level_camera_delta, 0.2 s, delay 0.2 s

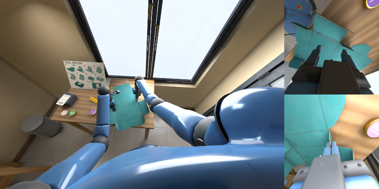R -54 805 532, -13 98 -14, 94 17 30, 6. L -253 727 379, 0 100 0, -54 0 84, 69. Base. Camera 862, 0 82 57, 100 0 0

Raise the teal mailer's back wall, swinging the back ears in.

R500496490520501499494 L506502502500482500500 B500500500
